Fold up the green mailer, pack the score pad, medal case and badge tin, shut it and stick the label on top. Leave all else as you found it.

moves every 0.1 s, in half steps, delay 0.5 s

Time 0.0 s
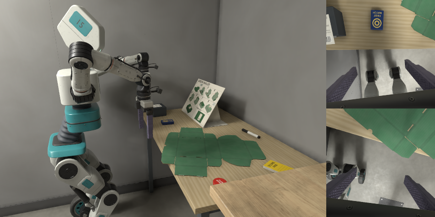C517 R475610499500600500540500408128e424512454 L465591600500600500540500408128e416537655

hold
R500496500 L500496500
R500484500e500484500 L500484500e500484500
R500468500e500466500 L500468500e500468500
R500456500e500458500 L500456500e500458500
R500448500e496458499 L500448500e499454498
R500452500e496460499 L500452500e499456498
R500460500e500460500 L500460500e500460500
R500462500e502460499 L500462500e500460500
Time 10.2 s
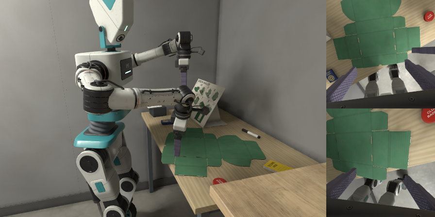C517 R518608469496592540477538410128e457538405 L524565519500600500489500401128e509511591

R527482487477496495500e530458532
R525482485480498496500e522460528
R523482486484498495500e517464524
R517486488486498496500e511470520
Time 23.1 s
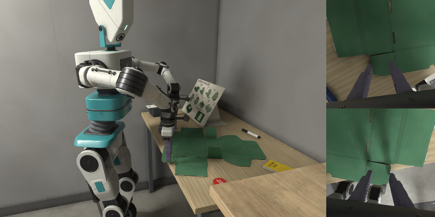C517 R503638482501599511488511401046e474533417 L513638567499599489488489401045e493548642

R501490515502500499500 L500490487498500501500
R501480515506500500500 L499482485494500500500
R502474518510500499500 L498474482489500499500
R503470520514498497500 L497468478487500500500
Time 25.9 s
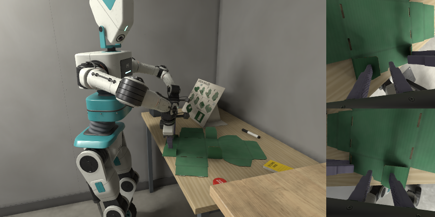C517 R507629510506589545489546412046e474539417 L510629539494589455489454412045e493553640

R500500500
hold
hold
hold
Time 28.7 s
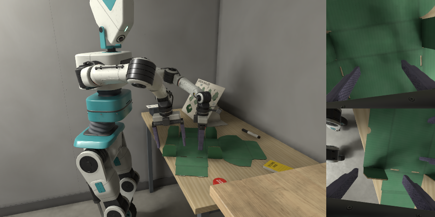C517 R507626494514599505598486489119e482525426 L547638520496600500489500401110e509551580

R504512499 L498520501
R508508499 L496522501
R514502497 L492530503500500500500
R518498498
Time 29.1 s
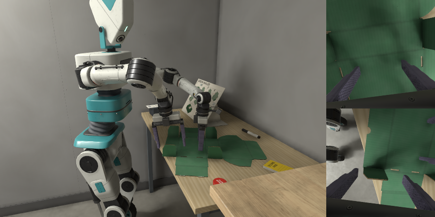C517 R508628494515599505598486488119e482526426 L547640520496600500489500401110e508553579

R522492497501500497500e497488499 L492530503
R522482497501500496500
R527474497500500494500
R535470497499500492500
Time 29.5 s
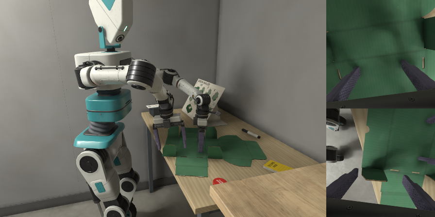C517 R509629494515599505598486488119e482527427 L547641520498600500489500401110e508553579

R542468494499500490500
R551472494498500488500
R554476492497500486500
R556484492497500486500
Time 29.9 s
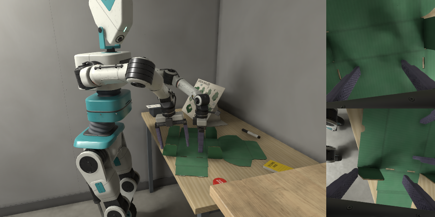C517 R513625493517598505598484488119e482524426 L547641520499600500489500401110e508553579

R556494492498500488500
R554502492500500487500
R551508494500500487500e506502506
R544514494498500488500
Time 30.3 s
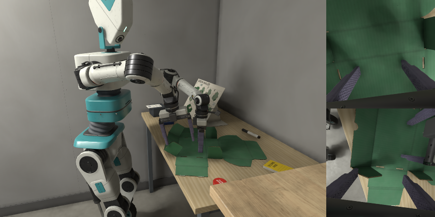C517 R519620493522597504597478489119e481522426 L547641520499600500489500401110e508553579

R536520494498500488500 L494528500
R528522495 L498516501
R520522496500502494500 L503498501499500504460
R509520497498502494500 L505458503497500505460
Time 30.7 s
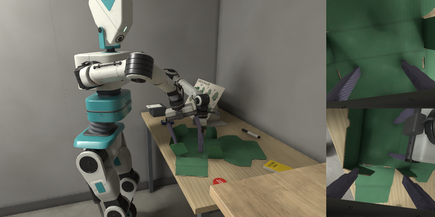C517 R530617491530595504595471489119e482521427 L547641520499600500489500401110e508553579

L507414502495500504460
L506406504494500502500
L508422510495500504500
L516446518495500504500
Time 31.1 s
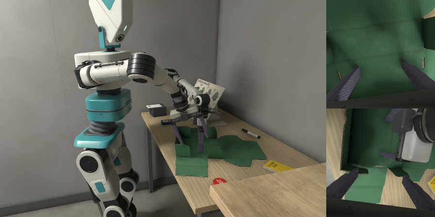C517 R537618491534594503593466489118e483522428 L547641520497600500488500401110e508553579

L524466528497500503460
L538482550497500503460
L555488570494500502468
L563492582492500503500
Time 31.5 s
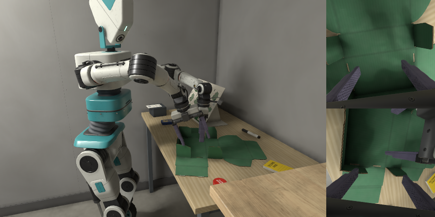C517 R537618491536593503593465489118e483522429 L549623521495600496489496401106e511544585

L563494582492502503500
L554498573494500502500
L545502559496500501500
L529504535
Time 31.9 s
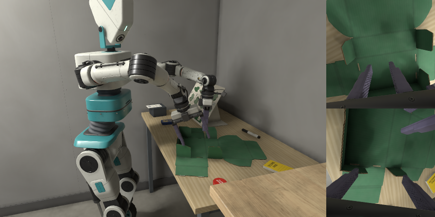C517 R537618491536593503593465489118e483522429 L557618532494600493489492401034e512542592

L513508515
L504518505
L503526501
L501520497
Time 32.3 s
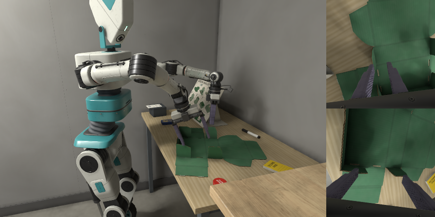C517 R537618491536593503593465489118e483522429 L568617546492599488489487402034e511542596

hold
hold
hold
hold
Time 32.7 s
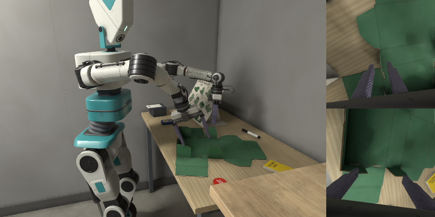C517 R537618491536593503593465489118e483522429 L570619550492599487488487402034e511543595

hold
hold
L503502501
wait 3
L498524494
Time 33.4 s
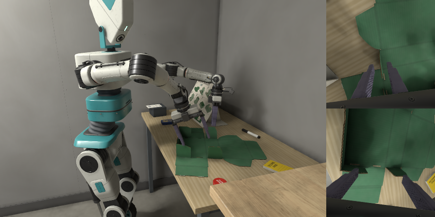C517 R537618491536593503593465489118e483522429 L570621549492599488488487402034e511544595

L495548491501500502482
L496550493
L499536496500500500466
L499520498
hold
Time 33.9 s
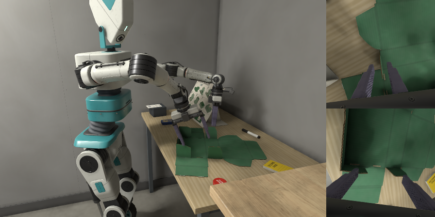C517 R537618491536593503593465489118e483522429 L571621549492599488488487402034e511545594

hold
L502500499501500497500
L497498499502498489500
L494496500503498478500
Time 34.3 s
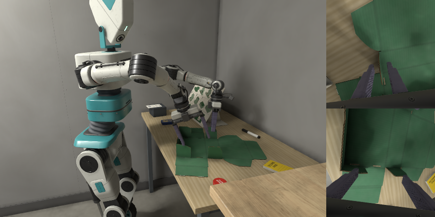C517 R537618491536593503593465489118e483522429 L570630548491599488488487402034e510549590

L489494499504498469500
L487494498507498464500
L482492498509496459500
L478494499509494453500
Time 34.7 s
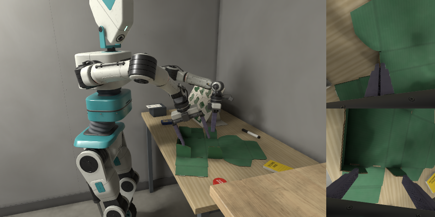C517 R537618491536593503593465489118e483522429 L569631548492599488488487402002e510549591

L475494500508494449500
L472498499508492449500
L472500499508490449500
L473502501504492448500
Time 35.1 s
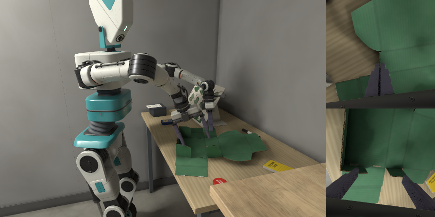C517 R537618491536593503593465489118e483522429 L566628547518598494487496401002e509544610

L473504501498496450500
L475506500495500455500e507508464
L476510498494500464500e523452412
L481510500496500470500e523430374
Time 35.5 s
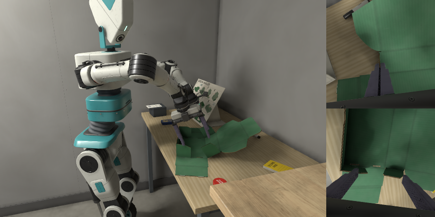C517 R537618491536593503593465489118e483522429 L560626547555583502494507400002e509544613

L490506501498500482500e510454404
R495516497
hold
L500502500500500500500
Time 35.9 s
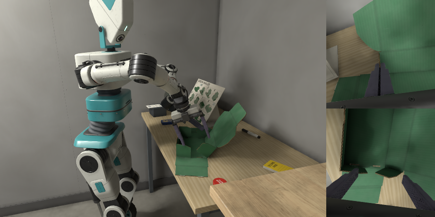C517 R537618491536593502593465489118e483522429 L554626547582557503499506400002e511544603

hold
R495516497500500500488
R492524496500500513500 L502502499
R489532498503500527482
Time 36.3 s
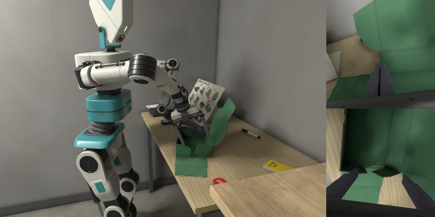C517 R537618491536593503593465489118e483522429 L552627547588547502500505400002e512538591

R491530499503500527500
R494524500501500523497
R492520501501500515500
R492516501500500506500 L502502499500500500512
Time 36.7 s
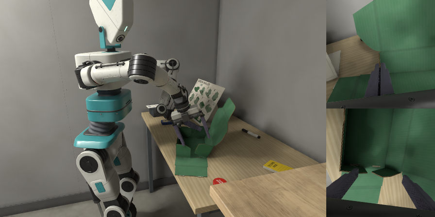C517 R537619490532595503594469488109e483523429 L552627547588547502500505400002e512539591

hold
R494514500500500500500
hold
R493516498500502500493 L502500499500500500536
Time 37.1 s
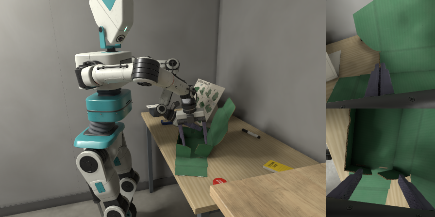C517 R536622491514599505598486488096e486525432 L552627547588547502500505400002e512539591

R491518499 L492502503499502511500
R487520500500500500483 L479504505499504522500
R484526501499500504500 L477504508499504522500
R479532501499500511476 L483506506499502517500
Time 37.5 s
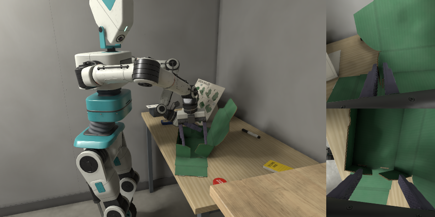C517 R536622491514599505598487488096e486526432 L552627547588547502500505400014e512539591

R487534498501500515500 L489516506501502521500
R489536498502502518497e510518511 L490526508501504529500e495482542
R489540498502502518500 L488532508499506536500e493496561
R492542496501500515500 L490534508499508540500e489502569
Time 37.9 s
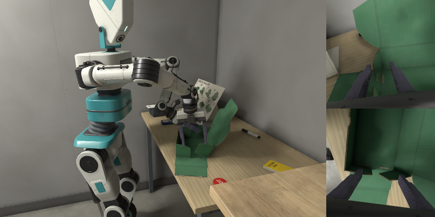C517 R534623491513599505599488488079e486526432 L549627548582557500497504400050e512534596

R497542497501500510500 L492536507499508542500e487512568
L492534507499506540500e488516557
L496524506499504528500e492510532
hold
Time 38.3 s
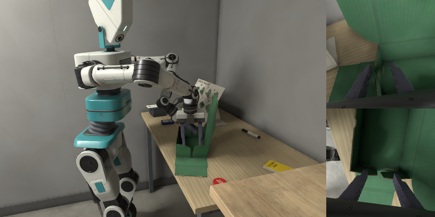C517 R532624491505600506599496487067e487527433 L545632550569572498493504400050e511531604

hold
L504504499
hold
hold
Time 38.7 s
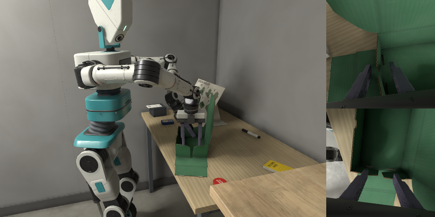C517 R532624492503600507599498487067e487527433 L543637551549587495489500401050e509533614

L506508498
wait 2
L506504498500500500470
L504508494
L502512489501500502460
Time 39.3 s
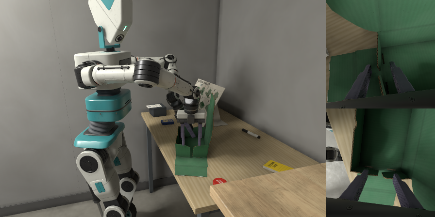C517 R532624492503600506599498487067e487527433 L543638552547588494488500401050e509534615

L503510491501500502460
L505506496500500500460
hold
L504504501501500502463
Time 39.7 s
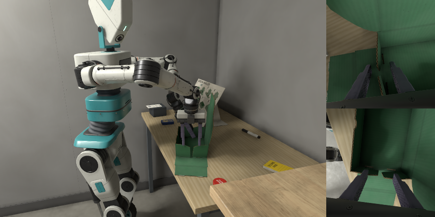C517 R532624492503600506599498487067e487527433 L543638551547588494488500401050e509534615

hold
hold
hold
hold
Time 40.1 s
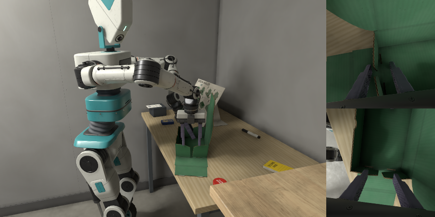C517 R532624492503600506599498487067e487527433 L543639550547588494488500401037e509535614

L504512499
R498538494 L505520496
R499516492 L505526496
R498492488501502508474 L504532499
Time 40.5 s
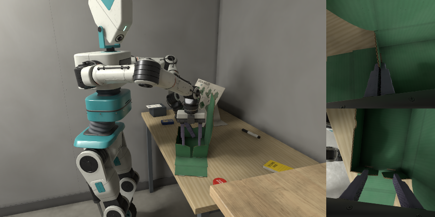C517 R532624492503600506599498487067e487527433 L543639550547588495488500401002e509535614

R496480480503516508500
R492476471502532506500e481480475 L504532499
R488488458500554506500e474480467
R489496449500570506500e471488463 L504530499
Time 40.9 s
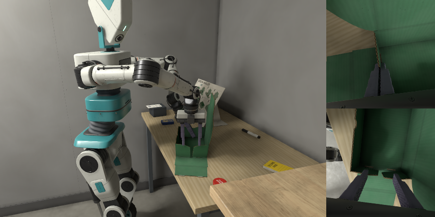C517 R531623491503600506599498487068e487527433 L543639550547588494488500401002e509535614

R492504444500576506500e471494465 L504530501
R495508442502578506500e472498467
R500514443502578506500e473500469
R502518442501578508500e477506474
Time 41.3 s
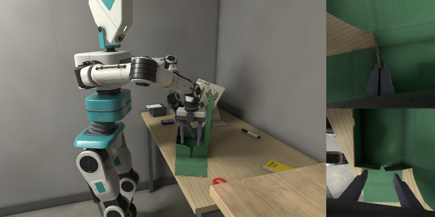C517 R529619485500600507593502464045e483524428 L543640550546589494488500401002e509535613

R504520442501578508500e478504478
R502522444500576506500
R504522450502568506500
R504530456501558504500
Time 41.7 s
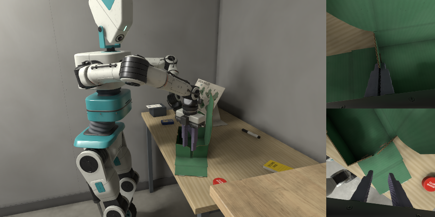C517 R527620472501600508557506418041e476523420 L543640550546589494488500401002e509535614

R503548472499534503500
R501558485e501536497
R503540495
R503516497500500500500
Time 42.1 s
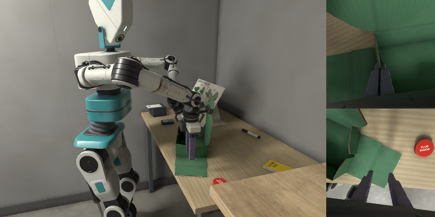C517 R527624461501600508509508401041e473524416 L543640550546589494488500401002e509535614

R504504501
hold
hold
hold
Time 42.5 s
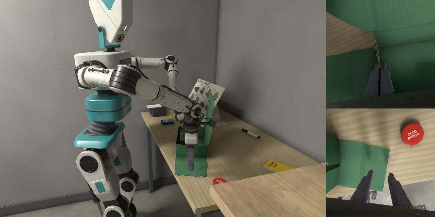C517 R527633456501600508488508401041e471531414 L543640550546589494488500401002e509535614

R504504501
R506506500
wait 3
R502520499
R502538499
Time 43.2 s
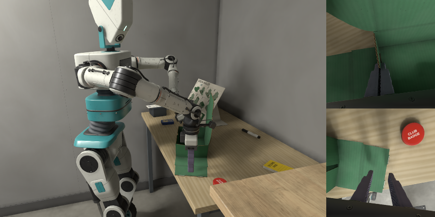C517 R527634456501600508488508401041e471531415 L543640550546589494488500401002e509535614

R503538501
R503528501
R505520503
R504512507
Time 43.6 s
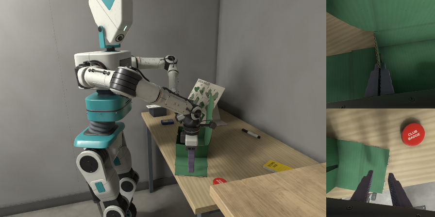C517 R527635456501600508488508401041e472532415 L543640550546589494488500401002e509535614

R504506511 L504530499
R505506515 L503530497
R505504515 L504530494
R504502513
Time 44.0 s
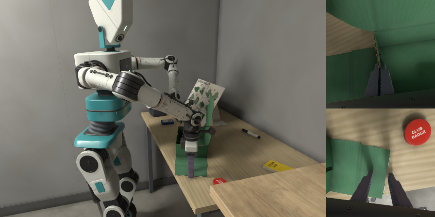C517 R527641456501600508488508401041e473535416 L543640550546589494488500401002e509535614

R504498513
R503492514
R503478516506500500500
R504466520508500499500
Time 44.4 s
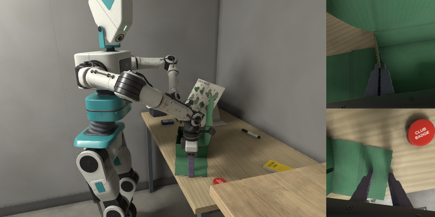C517 R528642458501600507488507401042e474535417 L543640549546589494488500401002e509535613

R506462525509500501500
R506462530509500501500
R506466536508498499500e501478502 L503528497
R506476532e503486503 L504528499
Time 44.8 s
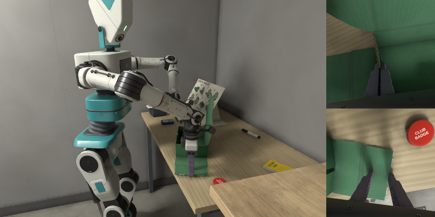C517 R528639458501600507488507401042e474534417 L543640549546589494488500401002e509535613

R503502503e494504494
R499532471e482516483 L504528501
R497552461e485524486
R498556469
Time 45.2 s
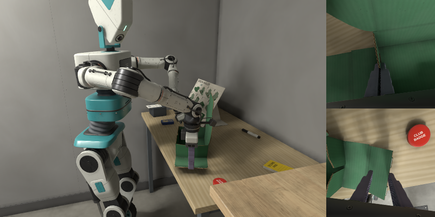C517 R528631461501600509487510401042e473532416 L543640549546589494488500401002e509535613

R501546485
R504528501
R505514509
R504506513 L504528499
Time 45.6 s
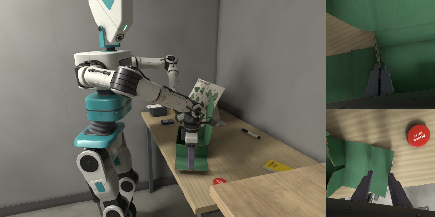C517 R528635458501599512488512401041e471532415 L543640549546589494488500401002e509535614

R504504518 L503528497
R504502518 L503528495
R503494516503500501500
R504482518506500500500
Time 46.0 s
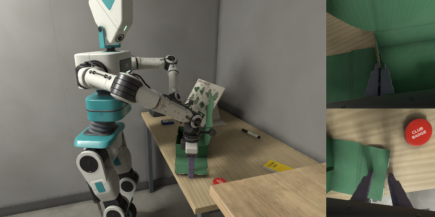C517 R528641457501599512488512401041e472536415 L543640550546589494488500401002e509535614

R505472521508500499500
R504466526508500499500 L503528497
R507464534508500499500
R507468540508498499500e503486503 L504528499
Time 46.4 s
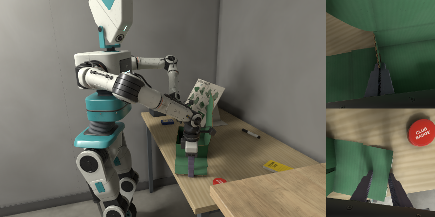C517 R528641458501599511488511401042e473536416 L543640549546589494488500401002e509535614

R506476544508498499500e506484506
R506484544506500500484
R506490536501500502500 L504528501
R505494528496500501473
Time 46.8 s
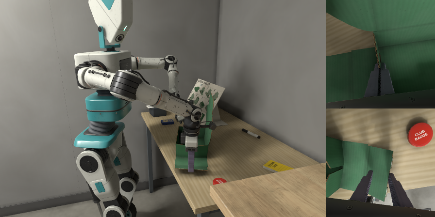C517 R528634460502599513487513402042e472534415 L543640549546589494488500401002e509535614

R504504513494500502500
R504512499492500503500
R503512497
hold
